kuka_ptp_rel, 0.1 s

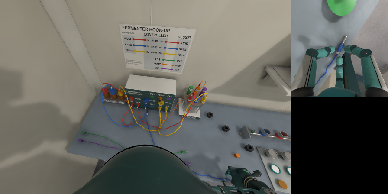R joints 95 29 64 40 -87 99, 113 -473 30, 0 1 -100, -97 23 0, 30, tips 0 -23 153, 20 12 152, -20 11 152. Torso joints 777. Base. Camera 105 -1 815, 61 -1 -79, -1 -100 0

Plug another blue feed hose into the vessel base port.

PTP_REL {A1 0.03, A2 0.11, A3 -1.27, A4 0.07, A5 0.87, A6 -0.77}
